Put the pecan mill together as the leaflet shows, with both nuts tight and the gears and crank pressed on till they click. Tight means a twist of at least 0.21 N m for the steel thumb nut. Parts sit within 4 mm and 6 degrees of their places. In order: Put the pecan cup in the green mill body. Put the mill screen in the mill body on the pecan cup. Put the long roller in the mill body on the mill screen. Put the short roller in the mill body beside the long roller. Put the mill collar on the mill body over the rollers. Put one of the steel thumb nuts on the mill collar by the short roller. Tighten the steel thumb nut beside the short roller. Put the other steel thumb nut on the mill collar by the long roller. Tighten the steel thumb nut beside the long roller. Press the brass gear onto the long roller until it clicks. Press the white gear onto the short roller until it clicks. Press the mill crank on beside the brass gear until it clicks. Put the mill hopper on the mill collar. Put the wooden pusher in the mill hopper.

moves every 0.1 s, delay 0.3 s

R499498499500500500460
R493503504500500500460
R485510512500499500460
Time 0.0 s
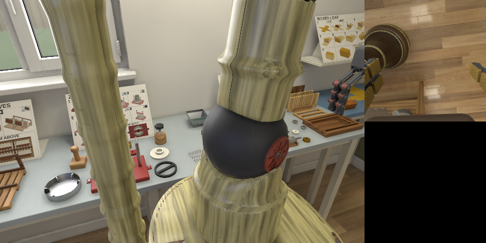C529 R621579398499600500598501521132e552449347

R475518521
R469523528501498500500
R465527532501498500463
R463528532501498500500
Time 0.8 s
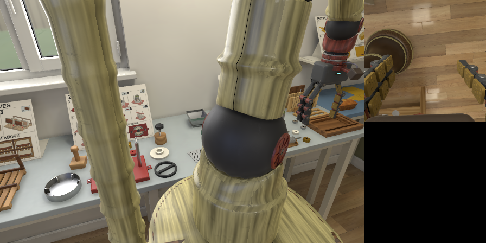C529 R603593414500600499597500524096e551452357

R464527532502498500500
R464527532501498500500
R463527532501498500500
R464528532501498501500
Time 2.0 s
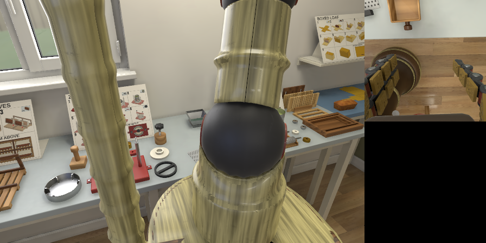C529 R559629454501600499595500532089e541473394

R475522522
R484522513
R493516505502499500500
hold
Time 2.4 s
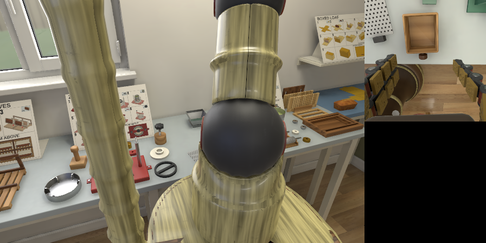C529 R545641467500600499594500535089e534484406

R500499500
hold
hold
hold
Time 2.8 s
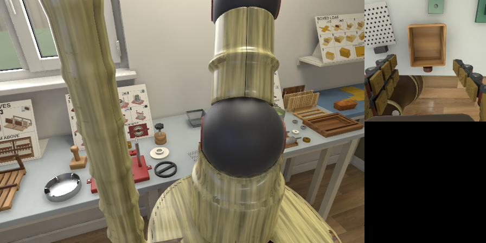C529 R542646469500600500593500536089e532490410

R499498499
R499496498
R499496498
hold
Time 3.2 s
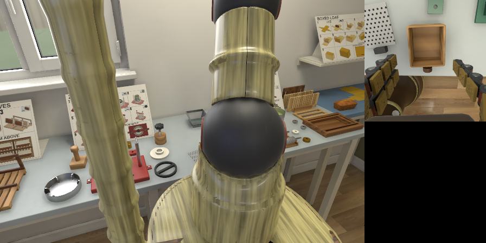C529 R542646470500600500593500536089e532490410

hold
R499500499
R501509498
R503519497499500500500
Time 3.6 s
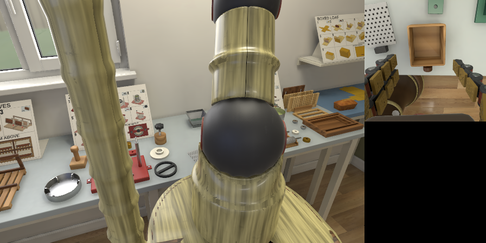C529 R542646469500600501593500536089e532489410

R504524496
R503522498
R501519497
R500517498
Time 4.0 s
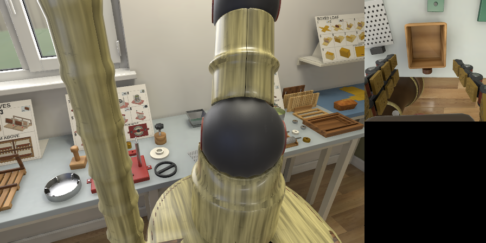C529 R543651469500600500593500536089e533492412

R499516498
R499515498
R499509499
hold
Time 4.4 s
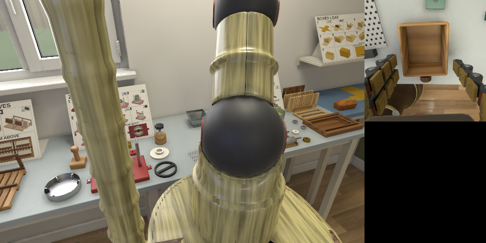C529 R544660469500600499593500536089e534499415

hold
R499497498500500501473
hold
hold
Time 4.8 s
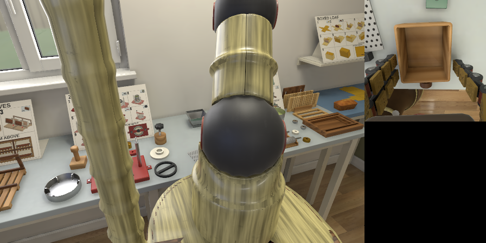C529 R544664469500600499593500536089e535503417

R500499499
hold
hold
hold
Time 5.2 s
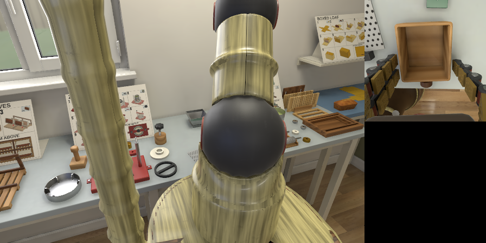C529 R543664468499600499593501536084e535503417

hold
hold
hold
hold
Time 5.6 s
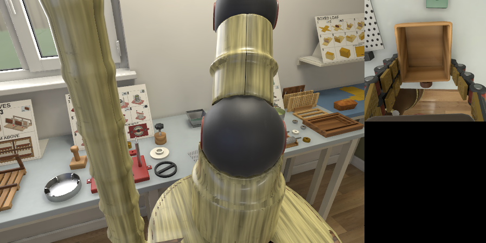C529 R544664469499600499593501536072e535503417

hold
R499498498
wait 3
R499483499
R499467499
R500450499
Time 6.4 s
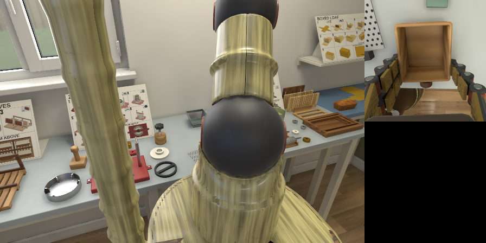C529 R544664468499600499593501536072e535503417

R500445494500501500500
R504448484
R509459469499501500500
R518476457499502500500
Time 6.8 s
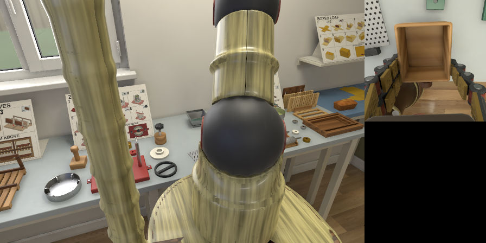C529 R543653468499600500593501536072e534494412

R526490456
R538498473
R549499497499501499500
R553499517499502499500
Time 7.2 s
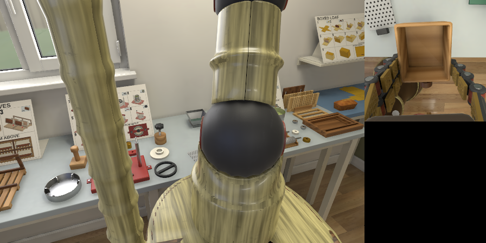C529 R548636458499600500594500534072e536479400

R551500527
R549502530
R545508527501501499500
R533523520
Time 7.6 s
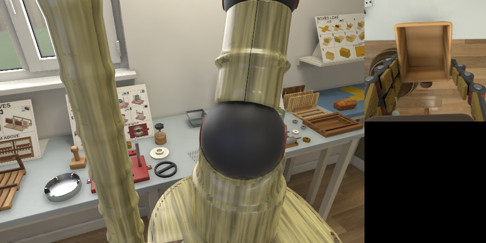C529 R566636454499600499595501532072e546480398

R519537514501501499500
R505542513501501499500
R497536517
R492524523
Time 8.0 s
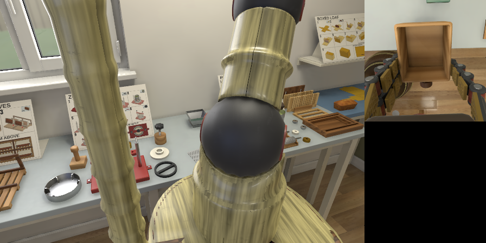C529 R584641466499600499595502531072e556491405

R490513528
R490506528
R491504523
R495501514
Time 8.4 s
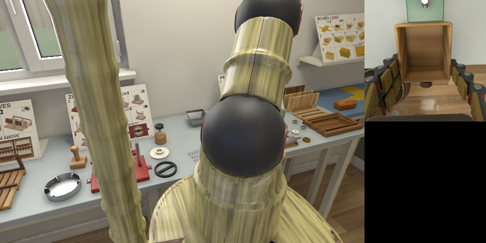C529 R584657473499600499595501530072e558505413

hold
hold
hold
R501501499
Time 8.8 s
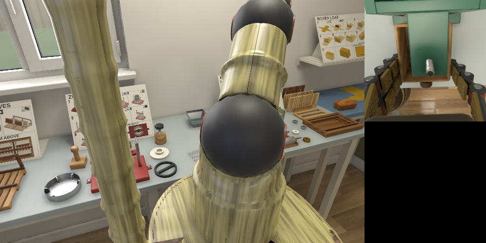C529 R581659483500600499595501530072e555511417

R502504500
R502505501
R500502503
R498498503
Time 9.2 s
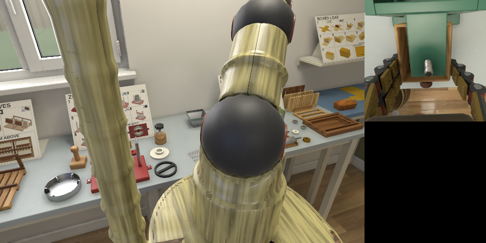C529 R581659483499600500595501530072e556511417

R498497502
R498497502
R498498503
R498498505
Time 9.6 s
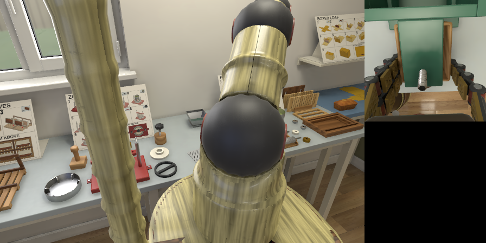C529 R582661485499600499595501530072e556514418

R497498506
R496498508
R495498510
R495498512
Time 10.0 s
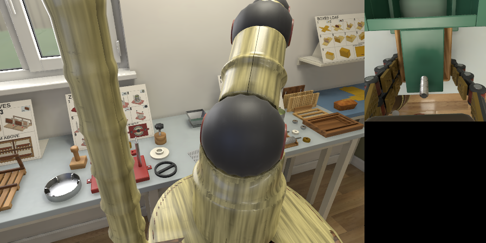C529 R581661487499600500595501530072e555515419

R495498512
R495498511
R496498511
R497498506
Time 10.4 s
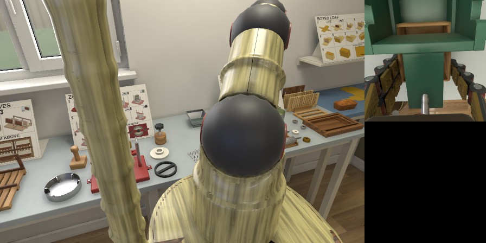C529 R580661491499600499595501530072e554517420

hold
hold
hold
R500498499500500500514
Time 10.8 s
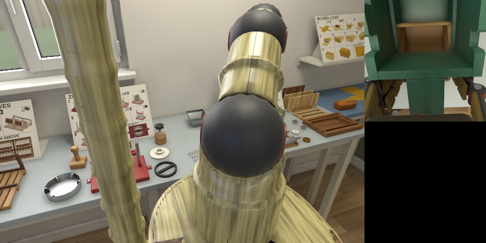C529 R578662496499600499595501530072e553520422

hold
hold
hold
hold
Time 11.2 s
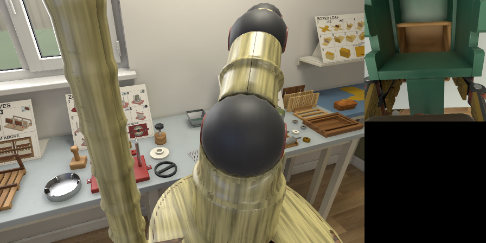C529 R578662496499600500595501530072e553520422

hold
R499498497
R501499491
R504500484
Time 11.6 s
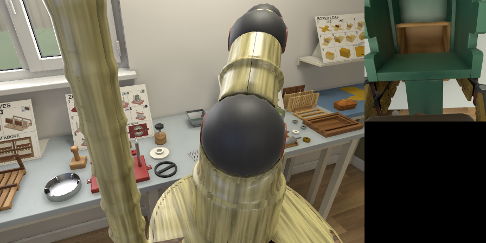C529 R578662496499600499595501530085e553520422

R506501479
R506501477
R505500480
R503500484
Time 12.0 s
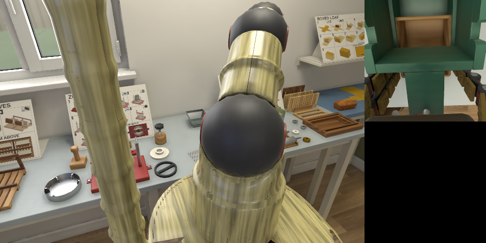C529 R579662493499600499595501530086e554519421

R502499491
R500499496
hold
R499498498500500500460
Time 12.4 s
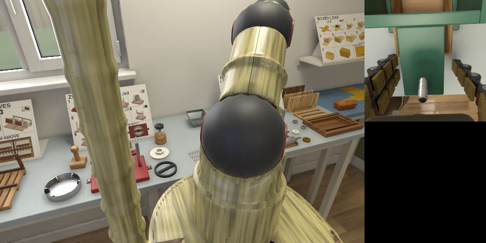C529 R582663485499600500595501530086e556515419

hold
hold
hold
R499499499
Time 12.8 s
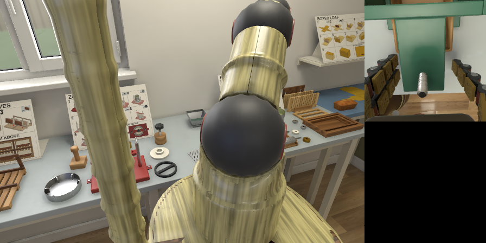C529 R582663484499600500595501530086e556515418

hold
hold
hold
hold
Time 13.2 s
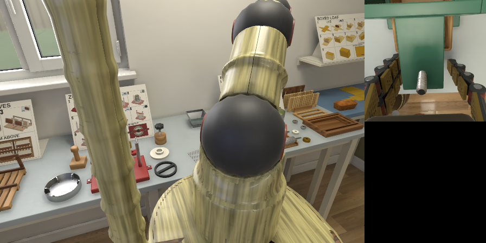C529 R582663484499600500595501530067e556515418

hold
R499498500
R498498505
R496498510
R495497513
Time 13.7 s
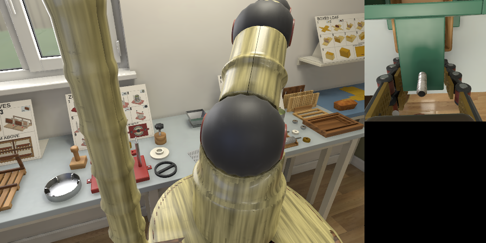C529 R582663484499600500595501530046e556515418

R495497514
R495498514
R494498513
R495497513
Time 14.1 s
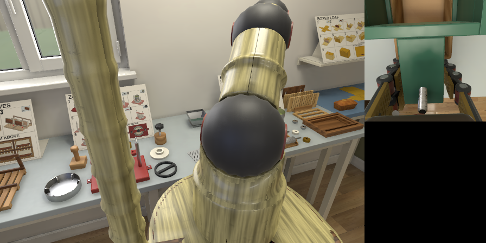C529 R581663488499600499595501530046e555517420

R495497512
R497498507
hold
hold
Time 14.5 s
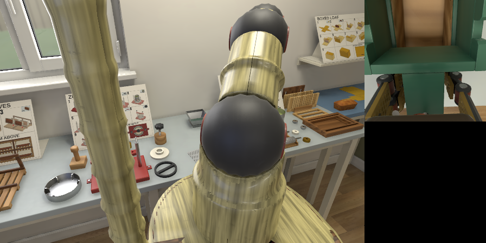C529 R579663494499600499595501530046e554521422

hold
R503493485
R507487471
R511474460
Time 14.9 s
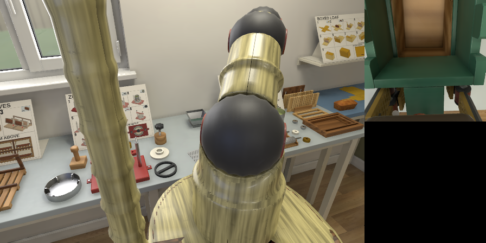C529 R578663496499600499595501530046e553522423

R510463460500500500540
R499456468500499500540
R484458478499498500540
R464471487499497500540
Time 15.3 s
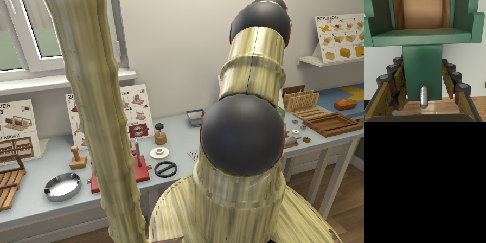C529 R581659487499600500595501530046e555513418

R448486489498496500540
R440496488499496500539
R441497489500497500500
R441498487500497500500
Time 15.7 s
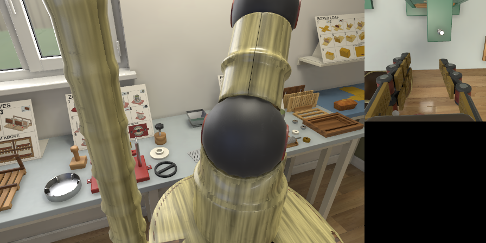C529 R576643477500600501595500532049e551495410

R441498487500497501500
R441498487499496501500
R441499488499496501500
R441502489500497501500
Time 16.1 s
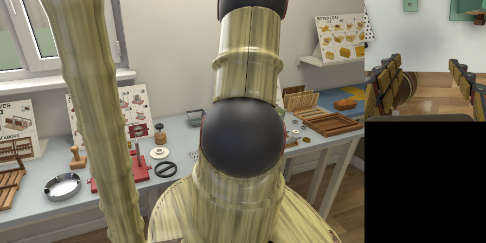C529 R552643472501600500593499537081e538489408

R444508488500497501500
R457520490500496501500
R473531494500496501500
R489535497
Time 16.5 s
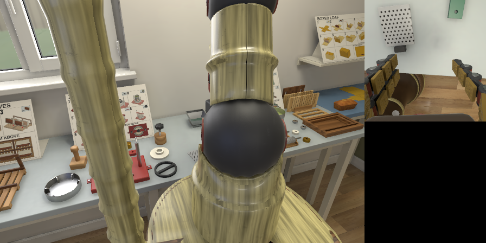C529 R528643467500600500591500541087e524486407

R498529499
R501516500
hold
R500498498
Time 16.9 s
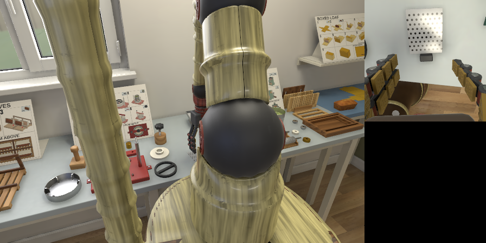C529 R515654464500600499589500545088e517493411

hold
hold
hold
R501499500
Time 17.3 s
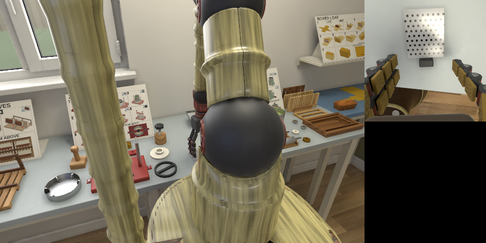C529 R516659464500600500589500545088e517496413

R501499500
R501499500
hold
hold
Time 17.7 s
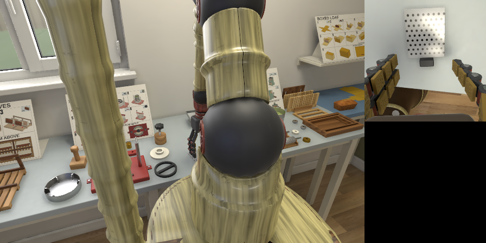C529 R516659464500600500589500545088e517497413

hold
R501508499
R501517500
R501521499500499500500
R501517500
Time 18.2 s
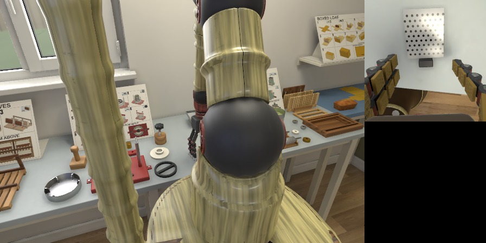C529 R516659464500600500589500545088e517497413

R501516498
R500514499
R500508499
hold
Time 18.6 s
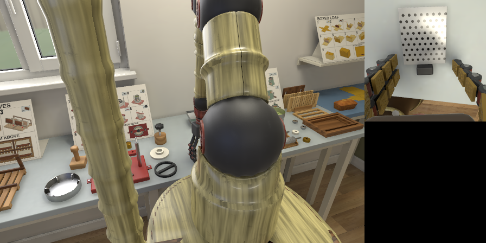C529 R516668464500600499589501546088e517503416

R500499499501500500490
R500499499501500500480
hold
hold
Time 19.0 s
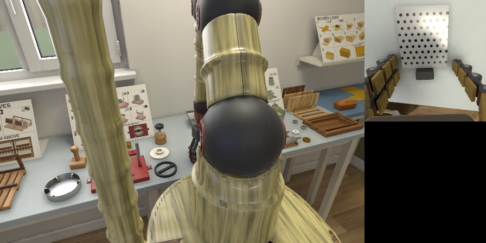C529 R516671464500600500589500546088e517507418

R500499499500500499500
hold
hold
hold
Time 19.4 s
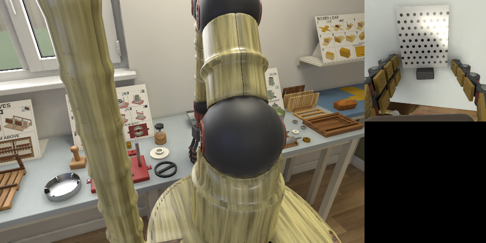C529 R516671464499600500589501546081e517506418

hold
R502501500501500500494
hold
hold
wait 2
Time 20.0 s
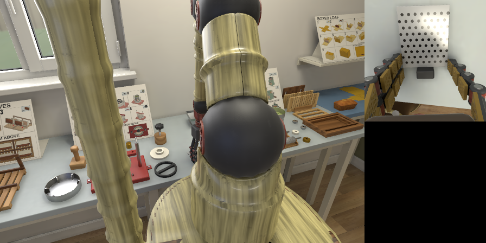C529 R516670464500600500589500546073e517506418

hold
R501486499
R501469499
R501450499500501500500
R501442497
R504438497500502500500
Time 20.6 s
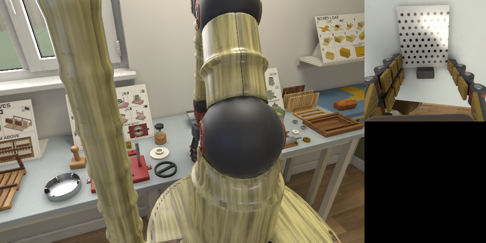C529 R516667464500600501589500546072e517505417

R510442495499503500500
R526454491499503500500
R542469486499503500500
R553487481499503500500
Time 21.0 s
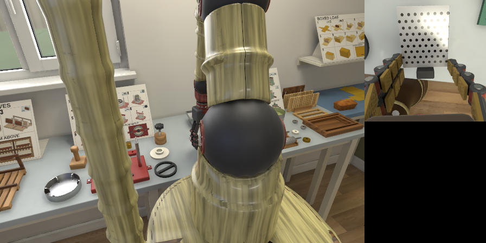C529 R517645464500600501590500544072e518488408

R557498480
R558505479499502499500
R557505480500502499500
R556505479500502499500
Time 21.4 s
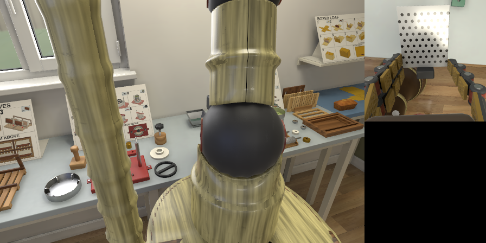C529 R534634458499600500591501541072e526478399

R556505479500502499500
R557505479500503499500
R557506480
R557506480500502499500
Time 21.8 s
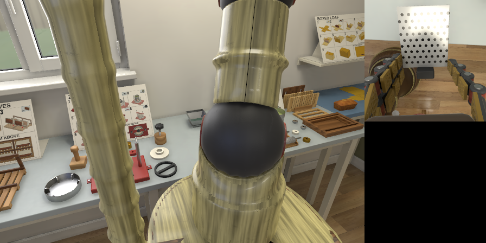C529 R558637451499600500592501538072e540479397

R555506484500502498500
R546505502500503498500
R533504523500504499500
R511502543
